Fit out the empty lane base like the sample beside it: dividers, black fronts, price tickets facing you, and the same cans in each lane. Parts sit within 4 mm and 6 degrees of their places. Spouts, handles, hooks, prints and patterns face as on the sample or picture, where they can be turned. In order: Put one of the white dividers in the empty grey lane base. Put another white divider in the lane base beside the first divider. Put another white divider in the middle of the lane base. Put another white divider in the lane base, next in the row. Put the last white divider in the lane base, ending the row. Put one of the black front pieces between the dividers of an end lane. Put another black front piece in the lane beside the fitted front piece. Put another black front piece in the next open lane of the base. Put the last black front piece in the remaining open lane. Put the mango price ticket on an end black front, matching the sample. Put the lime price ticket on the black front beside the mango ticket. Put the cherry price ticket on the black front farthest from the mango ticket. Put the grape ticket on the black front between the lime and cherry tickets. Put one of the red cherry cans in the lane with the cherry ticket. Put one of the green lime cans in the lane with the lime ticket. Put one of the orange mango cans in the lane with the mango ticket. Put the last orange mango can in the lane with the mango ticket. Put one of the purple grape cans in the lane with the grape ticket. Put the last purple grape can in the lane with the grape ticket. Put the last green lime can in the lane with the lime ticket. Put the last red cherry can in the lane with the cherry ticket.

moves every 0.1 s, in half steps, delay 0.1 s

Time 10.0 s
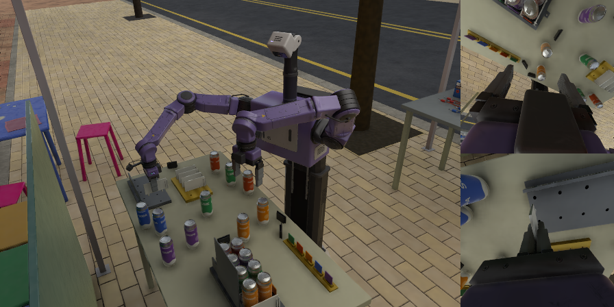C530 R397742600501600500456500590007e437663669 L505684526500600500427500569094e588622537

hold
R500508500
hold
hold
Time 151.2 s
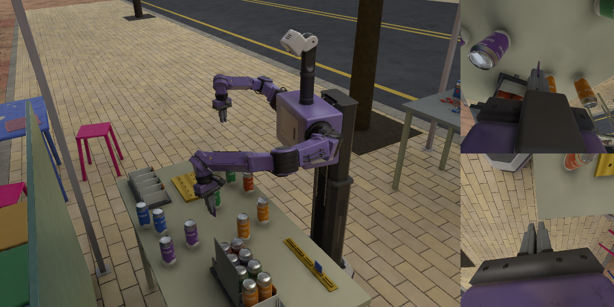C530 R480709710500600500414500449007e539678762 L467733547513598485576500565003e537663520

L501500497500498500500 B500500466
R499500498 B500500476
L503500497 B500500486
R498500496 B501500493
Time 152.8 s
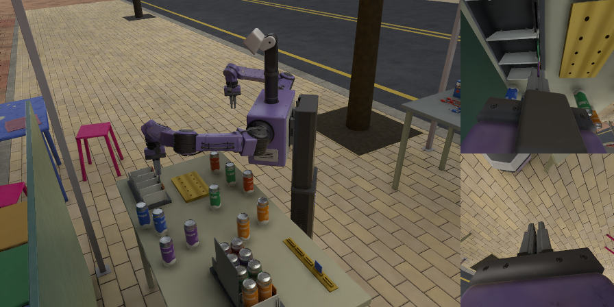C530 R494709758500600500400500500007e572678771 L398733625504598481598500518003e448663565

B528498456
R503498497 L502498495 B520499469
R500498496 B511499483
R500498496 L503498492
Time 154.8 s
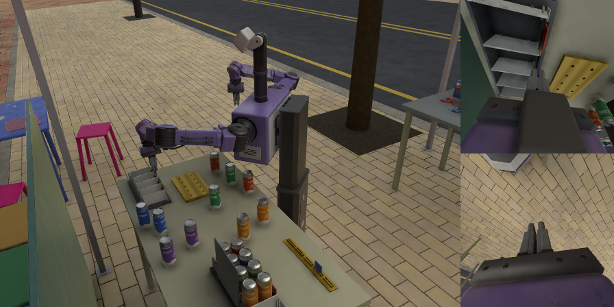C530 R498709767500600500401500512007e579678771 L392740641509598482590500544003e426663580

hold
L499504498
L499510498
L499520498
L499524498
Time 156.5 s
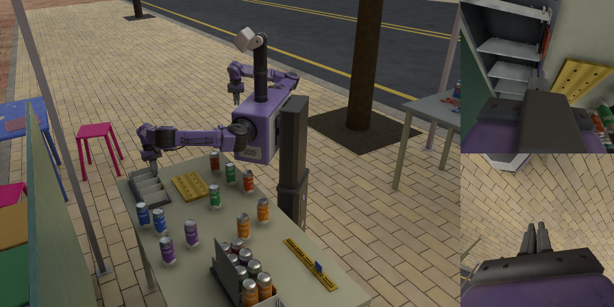C530 R498709767500600500401500512007e579678771 L392745640509598482590500544003e426665580

hold
hold
hold
hold
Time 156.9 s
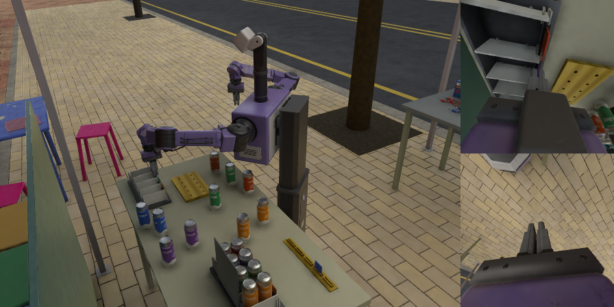C530 R498709767500600500401500512007e579678771 L392746641509598482590500544003e426666581

hold
L500504500
L500510500
L500514500
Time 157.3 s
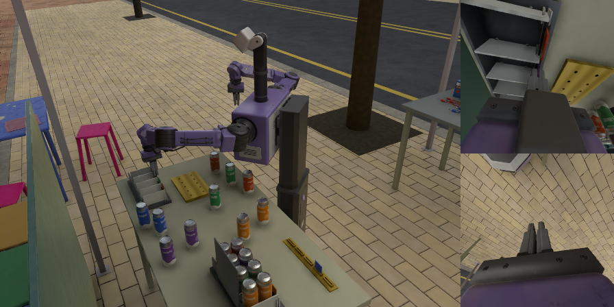C530 R498709767500600500401500512007e579678771 L392747641509598482590500544003e426666581

L500512500
L500508500
hold
hold
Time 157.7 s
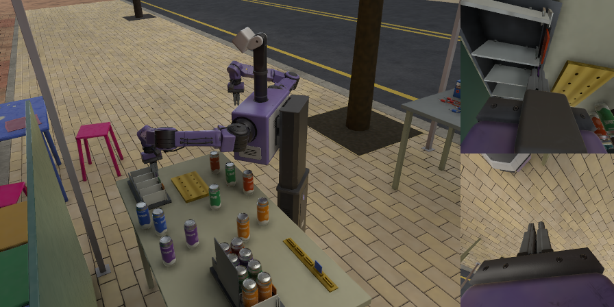C530 R498709767500600500401500512007e579678771 L392748641508598482590500544003e426666581

hold
hold
hold
hold
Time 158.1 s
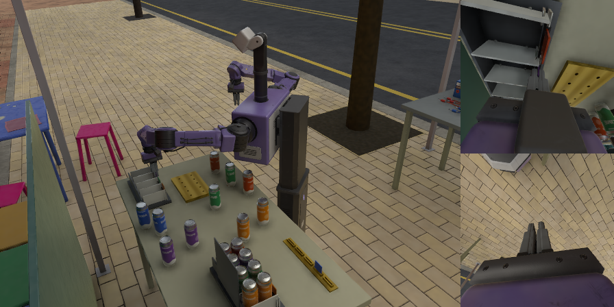C530 R498709767500600500401500512007e579678771 L392748641508598482590500544003e426666581

L500502500500500500510
L500502500500500500506
hold
hold
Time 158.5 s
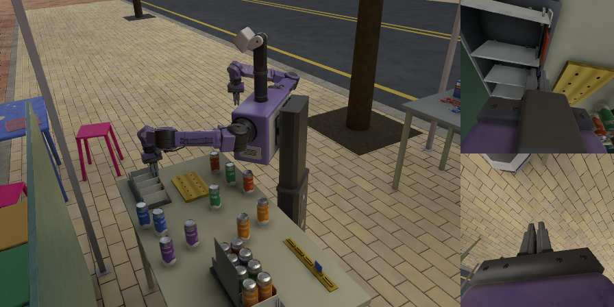C530 R498709767500600500401500512007e579678771 L392749641509598482590500544007e425667581

hold
hold
hold
hold
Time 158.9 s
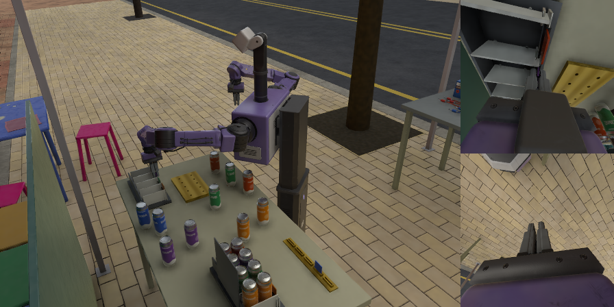C530 R498709767500600500401500512007e579678771 L392749641509598482590500544007e425667581

hold
L500486500e500502496
L500470500
L500440500
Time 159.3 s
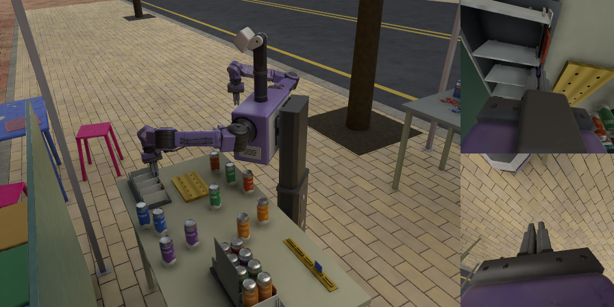C530 R498709767500600500401500512007e579678771 L392748641509598482590500544007e425667581

L502416499
L510404502500502500500
L521410508500506500540e512460488
L547434516503512501540
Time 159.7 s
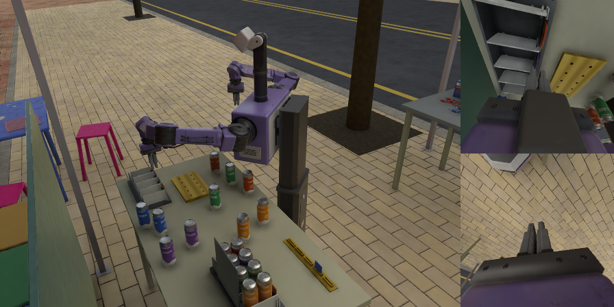C530 R498709767500600500401500512007e579678771 L392734641508598482590500543010e427661579

L573460526504522500540
L604482536507530501524
L630494544510538502500e507490486
L646498550510542502500e504492494
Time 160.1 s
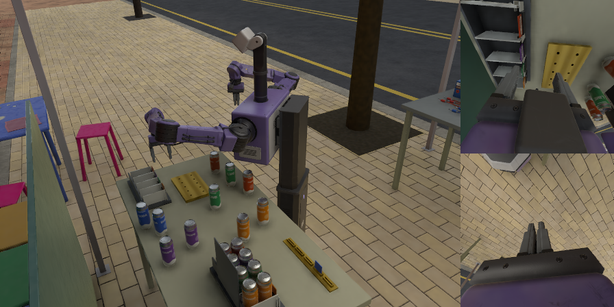C530 R498709767500600500401500512007e579678771 L403728644506599484594500534072e429656576

L654500553512544501500e500494504
L656500554512544501500e497492521
L656502554513544499500e493492534
L658502553513544499500e493492552
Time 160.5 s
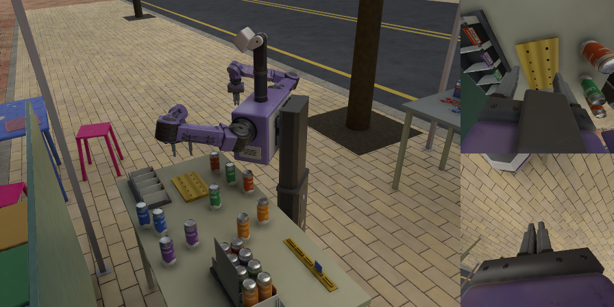C530 R498709767500600500401500512007e579678771 L431727654500600490600501506072e429655577

L656502552512544497500e492488561
L643500549512540497500e494492569
L625500542509534496500e496494568
L592500533507526497500
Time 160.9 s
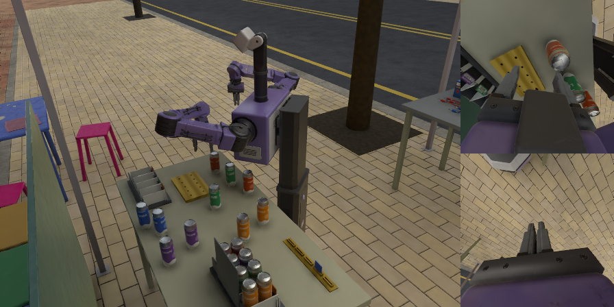C530 R498709767500600500401500512007e579678771 L456727662499600497598501482072e428653586

L563502522505518498500
L534500511
hold
hold
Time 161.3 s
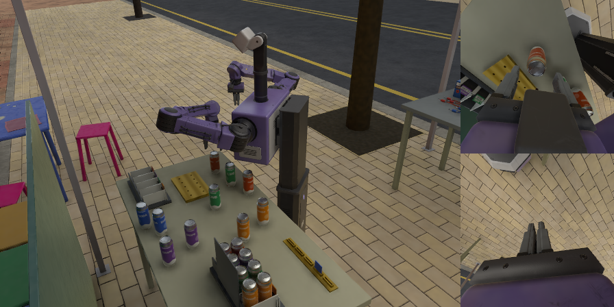C530 R498709767500600500401500512007e579678771 L466727666499600499596501472072e428652594

hold
L498510501501498497500
L496522500501494497500
L496542500
L497556499e490534511
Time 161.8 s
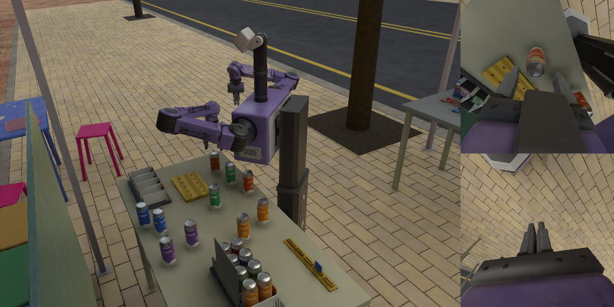C530 R498709767500600500401500512007e579678771 L466729666500600500596500473072e428653594

L500562500e490538516
L500558500e491536513
L500538500e495524509
L500520500
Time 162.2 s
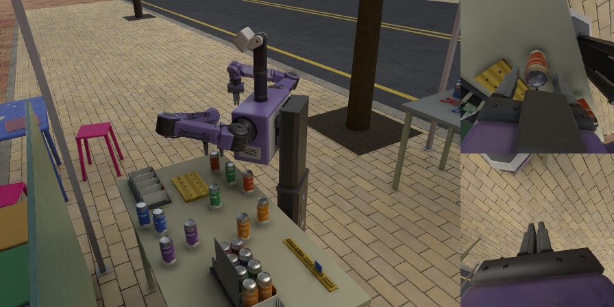C530 R498709767500600500401500512007e579678771 L466738666501600500597499474072e426658596

hold
L500500500500500500492
hold
L500498500500500500492
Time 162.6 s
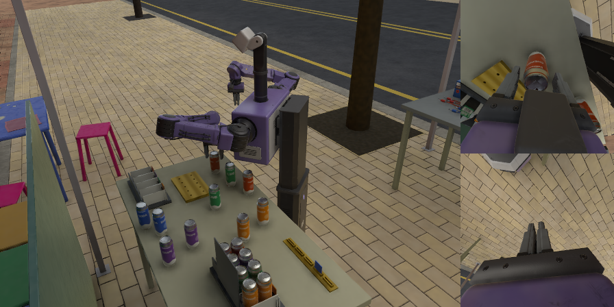C530 R498709767500600500401500512007e579678771 L466741666501600500597499475064e426660597

hold
L500500500500500500492
hold
L500500500500500500492
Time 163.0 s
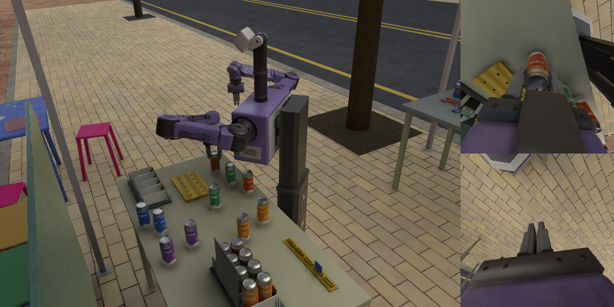C530 R498709767500600500401500512007e579678771 L466741666501600500597499475049e426660597

hold
L500500500501500502492
hold
hold
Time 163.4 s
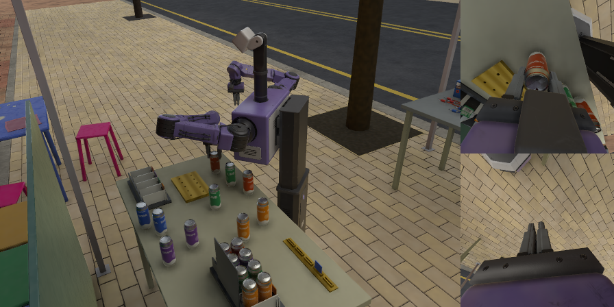C530 R498709767500600500401500512007e579678771 L466741666501600500597499475049e426660597

L500500500500500500500
hold
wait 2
L500486500
L499466498
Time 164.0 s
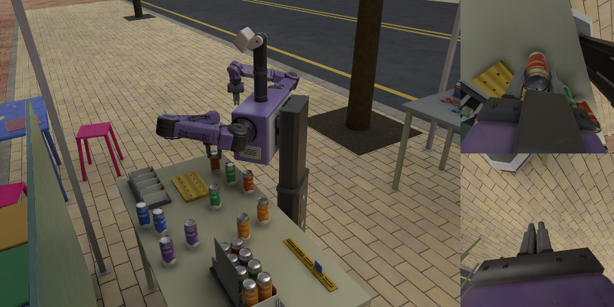C530 R498709767500600500401500512007e579678771 L466741666501600500597499475049e426660597

L495428498500496500500e511460480
L488400497500490500500e516446468
L465386492500470500500e521440451
L439394486500448500500e525442440
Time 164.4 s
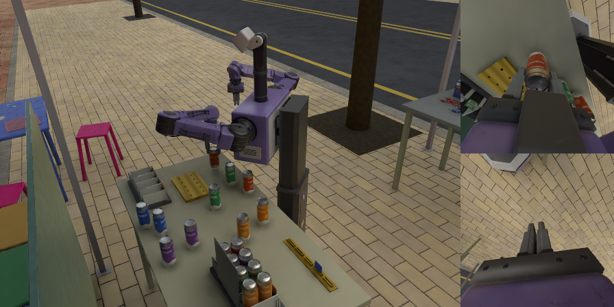C530 R498709767500600500401500512007e579678771 L465734666501600500597499476049e427654594

L408424481500422500500e524456432
L386454477500406500500e521472435
L373480472498394501500e517486446
L369492472498390501500e514490454
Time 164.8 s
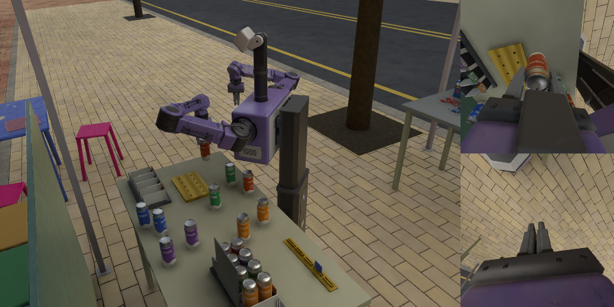C530 R498709767500600500401500512007e579678771 L452717663501600500599499514049e431646583

L370498471498390501500e512492464
L369500472501390502500e512492473
L370500471501390502500e508494483
L369500472499388503500e506492493
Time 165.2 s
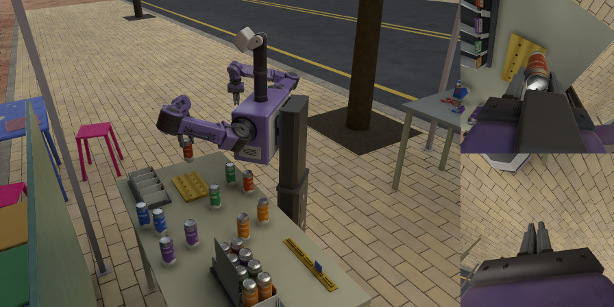C530 R498709767500600500401500512007e579678771 L430716659501600500571499571049e433645576

L369498472498388501500e503492503
L369498472498390501500e501492513
L369500472500390500500e498494521
L370500471499390503500e495496528
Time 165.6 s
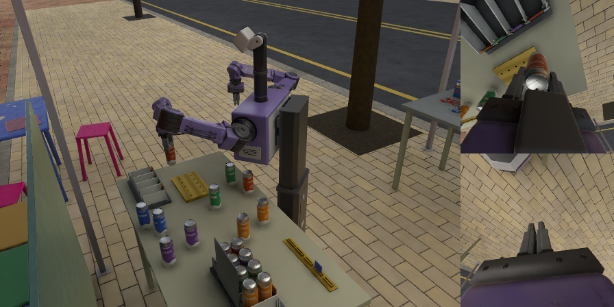C530 R498709767500600500401500512007e579678771 L408716654501600500513500599049e434644576

L369502472499390503500e491500539
L369502472499390503500e488504547
L373504472499392503500e486510555
L381504475499398503500e483518558
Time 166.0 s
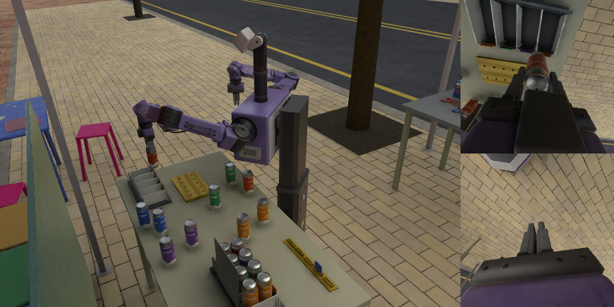C530 R498709767500600501401500512007e579678771 L386717649501600500451501587049e432644582

L401504481499416503500
L425502486501438502500
L457502493501464502500
L481502498500482500500
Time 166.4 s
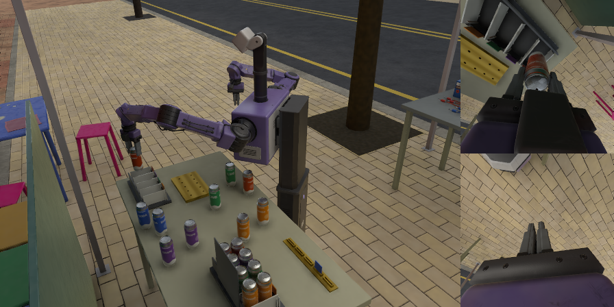C530 R498709767500600501401500512007e579678771 L368717646501600500414501551049e430647591

hold
L500500500
hold
hold
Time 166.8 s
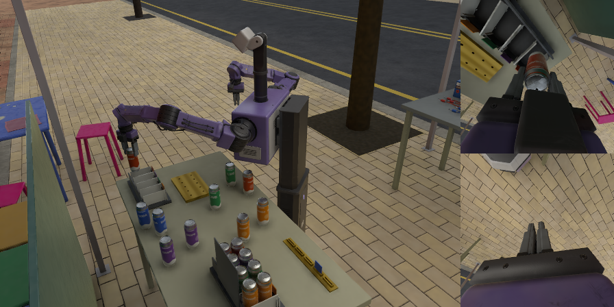C530 R498709767500600500401500512007e579678771 L366718645501600500410501544049e429648593

hold
hold
L502498499
hold
L502498499
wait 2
L500504500501496502500
L500512500501492502500
L499534498
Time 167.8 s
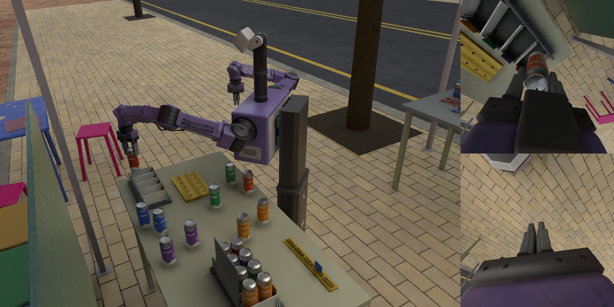C530 R498709767500600500401500512007e579678771 L366718645501600500410501543049e429648593

L501558497
L501578497
L500584500e486536504
L501570502e488532503
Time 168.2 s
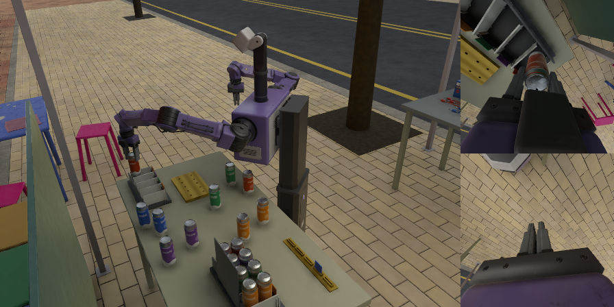C530 R498709767500600500401500512007e579678771 L366726645500600500409500541049e428651593

L500550500e492524502
Le496512502
L502510499
hold
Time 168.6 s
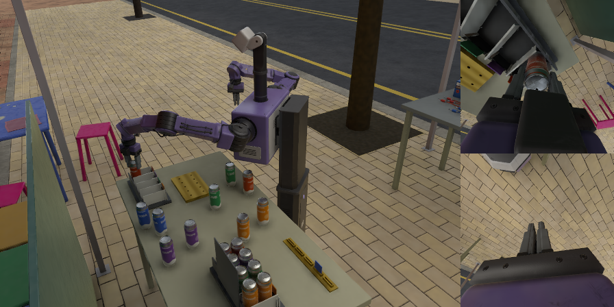C530 R498709767500600500401500512007e579678771 L366736645500600500409500541049e427655593

hold
hold
hold
L500504500500500500510
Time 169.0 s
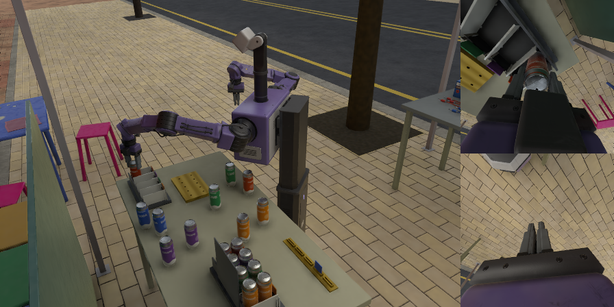C530 R498709767500600500401500512007e579678771 L366736645500600500409500541049e427655594

L500504500500500500504
hold
L500500500
hold
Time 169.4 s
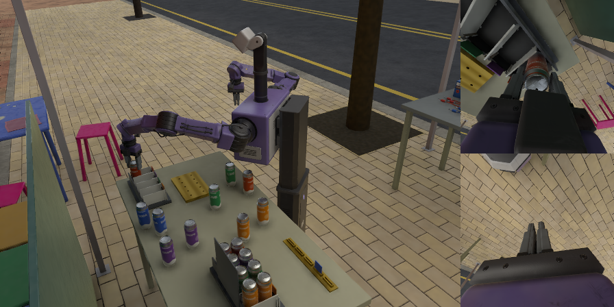C530 R498709767500600500401500512007e579678771 L366737645500600500409500541053e427655594

hold
hold
hold
hold
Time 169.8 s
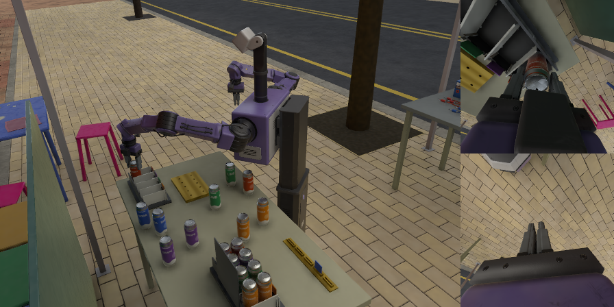C530 R498709767500600500401500512007e579678771 L366737645500600500409500541053e427655594

hold
hold
hold
hold
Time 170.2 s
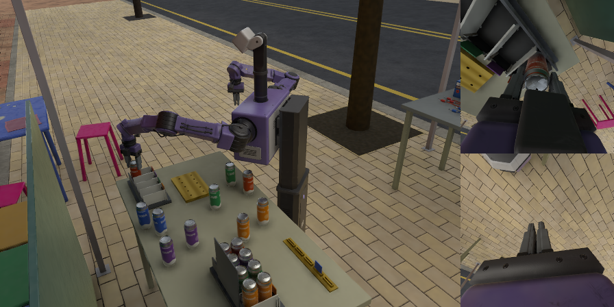C530 R498709767500600500401500512007e579678771 L366737645500600500409500541053e427655594

hold
hold
hold
hold
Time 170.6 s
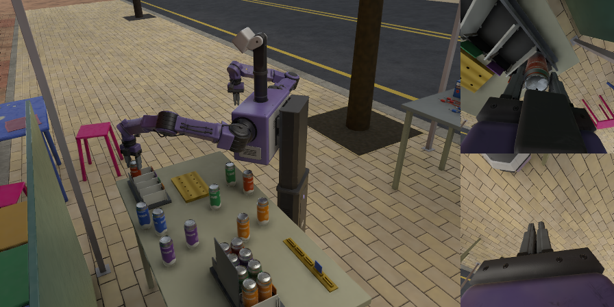C530 R498709767500600500401500512007e579678771 L366737645500600500409500541053e427655593

hold
L500488500
L500470500
L500438500
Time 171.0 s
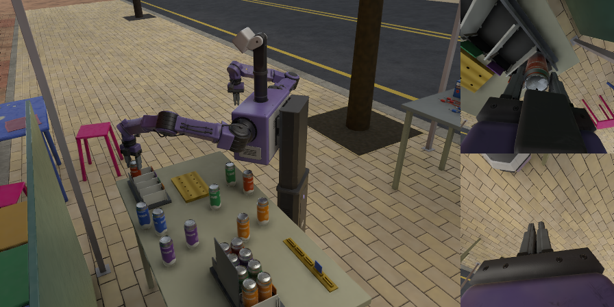C530 R498709767500600500401500512007e579678771 L366737645500600500409500541053e427655593

L502412499
L503392497500502500500e516458486
L511388491500508500500e517458479
L525406473500522500500
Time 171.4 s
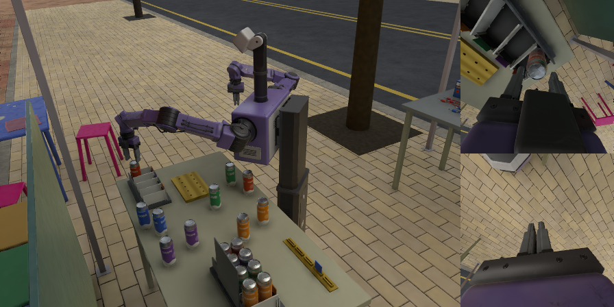C530 R498709767500600500401500512007e579678771 L366724645500600500409499541053e429649592

L544432451499540498500
L569462425499562498500
L588484405499580498500e542490360
L606496390499592498500e551514338
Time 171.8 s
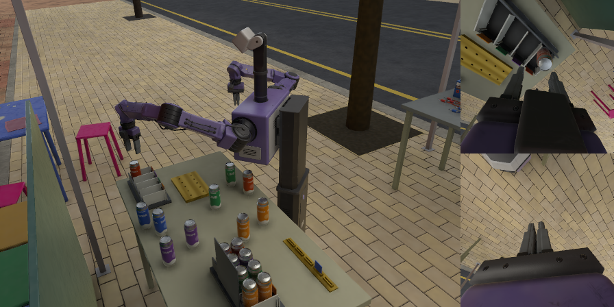C530 R498709768500600500401500512007e579678771 L372711638499600500418499558053e433643582

L612500383499600498500e561540334
L615502381499602498500e570562340
L615502381499604498500e581586349
L617502381499604498500e587612363
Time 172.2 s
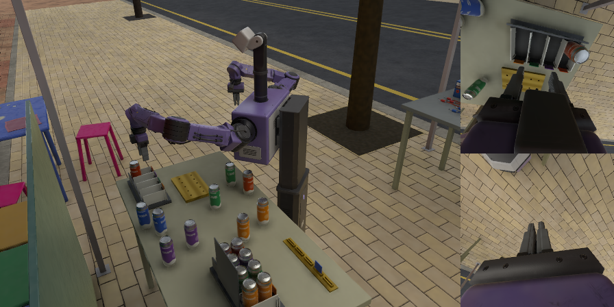C530 R498709767500600500401500512007e579678771 L390710619499600501461499592053e443647554

L614502384499602498500e591642382
L606504395497594499500
L591504410497582499500e575648442
L566504433497562499500e558606469
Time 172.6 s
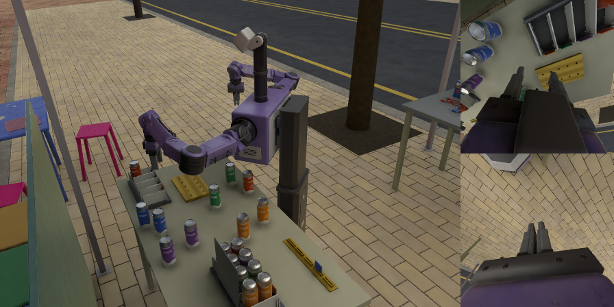C530 R498709767500600500401500512007e579678771 L409710599499600501518499598053e458669532

L545504453497542497500e543560483
L523502474497522497500
hold
hold
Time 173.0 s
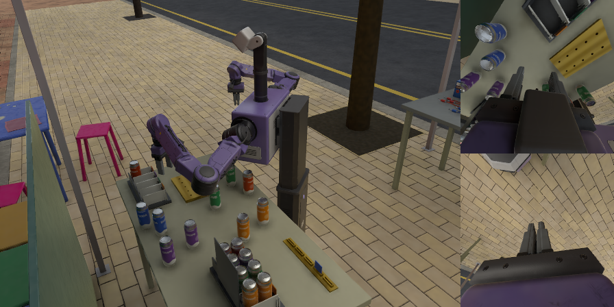C530 R498709767500600500401500512007e579678771 L418710590499600501546500589053e467684528

L501502497
hold
L502500499
hold
B500500502
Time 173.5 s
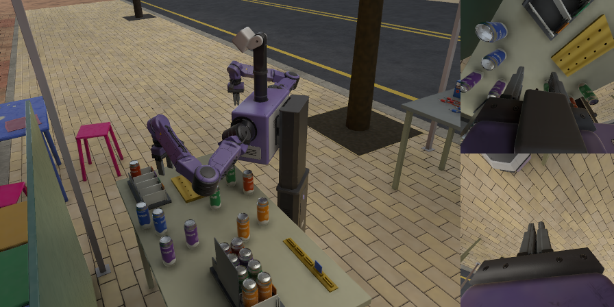C530 R498709767500600500401500512007e579678771 L418710590500600500547500588053e467684528

B499500507
B499500514
B498500522
B498500529
